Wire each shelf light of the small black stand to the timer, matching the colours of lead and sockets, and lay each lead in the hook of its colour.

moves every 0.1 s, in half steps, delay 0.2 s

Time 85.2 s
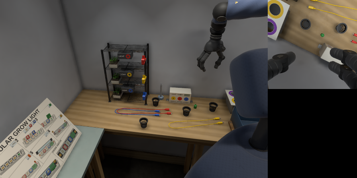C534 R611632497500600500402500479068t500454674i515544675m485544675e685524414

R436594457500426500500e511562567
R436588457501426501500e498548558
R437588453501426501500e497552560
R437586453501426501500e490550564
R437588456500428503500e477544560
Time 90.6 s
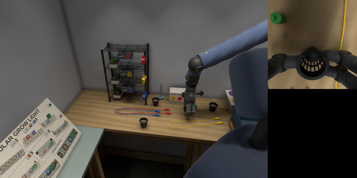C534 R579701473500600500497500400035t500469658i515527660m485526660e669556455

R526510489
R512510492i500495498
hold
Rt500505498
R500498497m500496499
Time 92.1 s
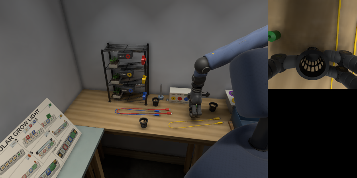C534 R586702470500600500497500400039t500467659i515529660m485528660e677558453

Rt500492512m500507509
Ri500505505m500505505
Rt500497504
Rt500499501
hold
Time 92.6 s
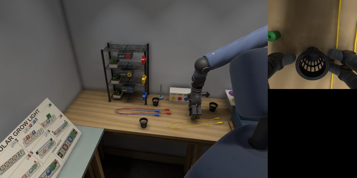C534 R586702470500600500497500400063t500455671i515541671m485541672e677558453

Rt500501499
hold
hold
hold
hold
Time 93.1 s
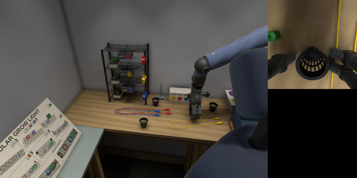C534 R586702470500600500497500400066t500455672i515544673m485544673e677558453

hold
hold
R500498497
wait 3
R498464496
R498428496e521474471
R497404489e525464461
R495402479e522462458
R493400472e521458454
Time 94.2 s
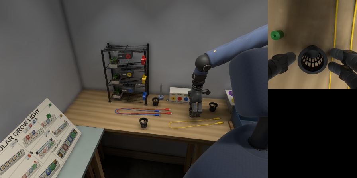C534 R586693470500600501497500400066t500455672i515544673m485544673e680552447

R493396469e519458453
R493394466
R494392465
R494392465
R494400468e515468454
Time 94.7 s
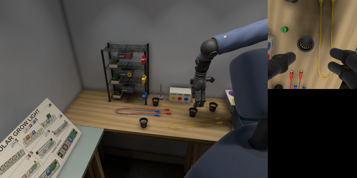C534 R585669464500600501497501400066t500455672i515544673m485544673e684543436

R495436479e510484474
R497476492e504496493
hold
hold
hold
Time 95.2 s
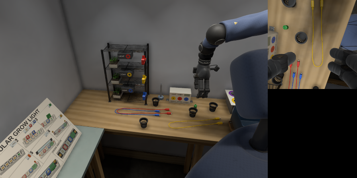C534 R584650458500600501497501400066t500455672i515544673m485544673e687535426

hold
hold
R497498494
hold
hold
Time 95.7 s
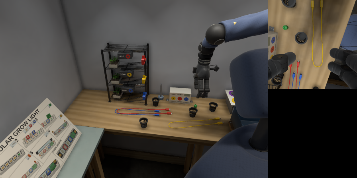C534 R584650458500600500497500400066t500455672i515544673m485544673e687535426

hold
R500498497
R503498497 B500501500
R504496498 B501502500
R506496497 B501504500
R507498498 B502505500
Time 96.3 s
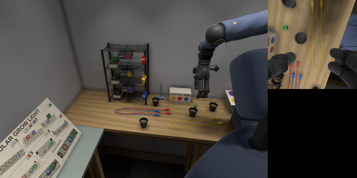C534 R584651458500600500497500400066t500455672i515544673m485544673e687535426

R511498497 B502506500
R513496498 B502506500
R517496499 B502508500
R520496499 B503509500
R520498499 B504510500
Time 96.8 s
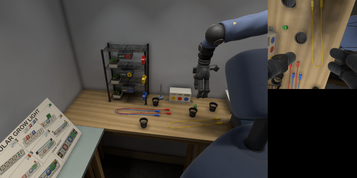C534 R584651458500600500497500400066t500455672i515544673m485544673e687535425

R521498501 B504511500
R524498500 B504512499
R525496499500500500500 B504513499
R528496499 B505514500
R528498499 B505515500
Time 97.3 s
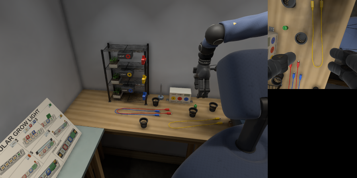C534 R585651458500600500496500400066t500455672i515544673m485544673e686538422

R530498500 B505515500
R530498500e534524493 B505515500
R533498500 B505516500
R533498500 B505516499
R534496499 B506516499
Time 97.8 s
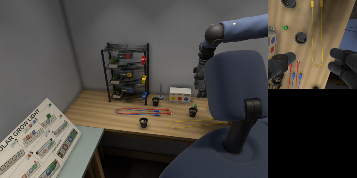C534 R585651458499600500497500400066t500455672i515544673m485544673e686541418

R534496499 B506517500
R534498501 B506517500
R533498500 B505517500
R533498500 B505517500
R535498500 B506517500
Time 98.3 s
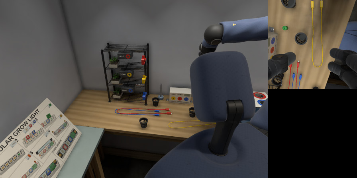C534 R585650458499600500496500400066t500455672i515544673m485544673e685546414

R533496500e531530490 B506516499
R533498500 B505516499
R533498500 B505516500
R531496499 B505515500
R528496499 B505515500
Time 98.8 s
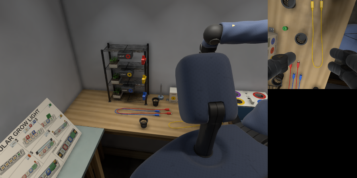C534 R586651458499600500496500400066t500455672i515544673m485544673e684552409

R527498500 B505514500
R525498499 B505513500
R524498500 B504513500
R525498499 B504512500
R521496498 B504511499
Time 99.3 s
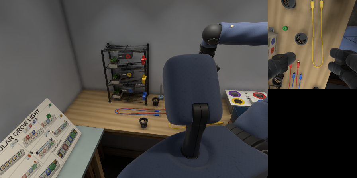C534 R586651458499600500496500400066t500455672i515544673m485544673e681557406

R518496498e515508487 B503510499
R517498499e511502485 B503509500
R514496497e509502487 B503507500
R511498500e509506490 B502506500
R510496501e508506491 B501506500
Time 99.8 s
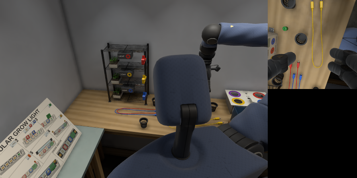C534 R586651458500600500496500400066t500455672i515544673m485544673e679559402

R508498497e508506494 B501505500
R504496496e507506495 B501503500
Re506506497 B501502500
R501498499
hold
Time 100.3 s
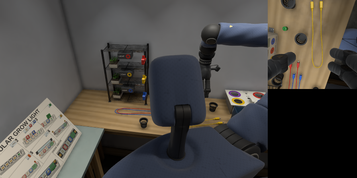C534 R586651458500600500496500400066t500455672i515544673m485544673e677559399

hold
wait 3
R500498497
hold
R501498496
R503498494500502503500
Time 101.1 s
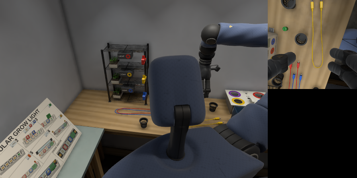C534 R586651458500600500496500400066t500455672i515544673m485544673e677559399

R504498496e514516491
R504500496e512512492
R504500496499500501500e512512492
R504500496500500503500e515518492
R505500494500502503500e517518491
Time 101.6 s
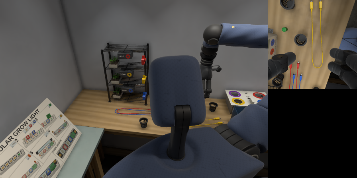C534 R587651457498600499495499400066t500455672i515544673m485544673e679561397

R507502493500502503500e518520489
R505502494500502503500e518522489
R505502494499502504500e518522489
R505502494499502504500e519522488
R507502493500500506500e519528488
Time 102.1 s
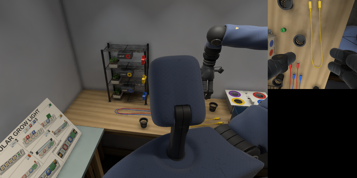C534 R589652457495600499494499400066t500455672i515544673m485544673e682563395

R507504493e522530488
R507504493499502504500e519528488
R505506491499502504500e519528488
R504506493500502506500e521530486
R504506493500502506500e522532488
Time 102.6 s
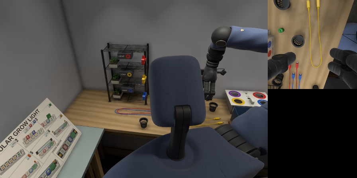C534 R591654456491600498493498400066t500455672i515544673m485544673e686568392

R505506491499500507500e522536488
R502508491499500507500e522538488
R502510491499500507500e521540489
R500510492499500507500e519538491
R498508493499500507500e519538491
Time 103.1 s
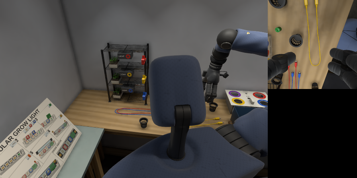C534 R592657454485599498492497400066t500455672i515544673m485544673e690574389

R497510492499500507500e518540492
R495512490498500509500e518544492
R494510492498498509500e520546494
R491510492499498510500e517546494
R490512493499498510500e515546495
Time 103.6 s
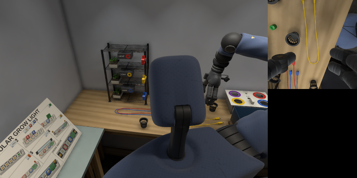C534 R592660452477597496493494400066t500455672i515544673m485544673e694583386

R488512492499498507500e515544498
R486512492499498507500
R483510492499496510500
R483512492499496510500e510542498
R480512492498496509500e510544504
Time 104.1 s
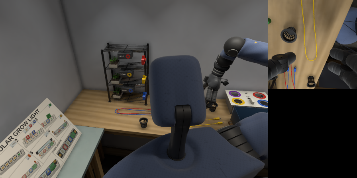C534 R589664451470595495495493400066t500455672i515544673m485544673e698593386

R477512492498496509500e507542507
R476510494499494510500e503538506
R473508494499494510500e504534504
R471510493499494510500e502530504
R471508493498494509500e502526507
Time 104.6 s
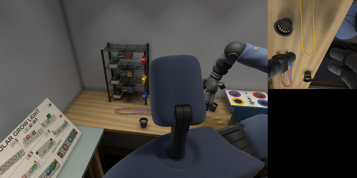C534 R583668450461592491501491400066t500455672i515544673m485544673e700608389

R469508493500492508500e500528508
R469508493500492508500e498526509
R466506493500492508500e496520510
R464504492498492509500e495520514
R464504492499490507500e495520517
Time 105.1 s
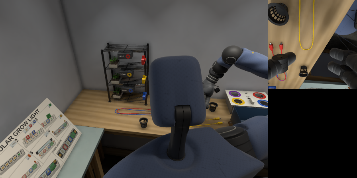C534 R576671448455589488507491401066t500455672i515544673m485544673e699615393

R464504492500490508500e494522516
R463502493500490508500
R459500492500490508500
R457502490499488507500
R461500492500490506500
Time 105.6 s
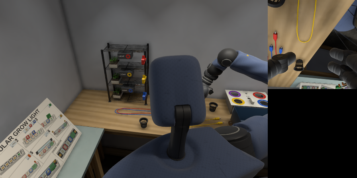C534 R567672447450585484517491402066t500455672i515544673m485544673e697622399

R463498490500490506500
R461498489503490506500
R461498489502488504500e489500517
R461496489502488504500e488494522
R460492487500486506500e485496525
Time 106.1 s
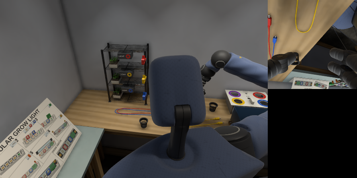C534 R557673445448583479526493404066t500455672i515544673m485544673e693629408

R454494485502484504500e480498533
R457494488502486504500e481498529
R464494489503490503500e487494520
R468494487501490501500e485496525
R470494486501490501500e485496522
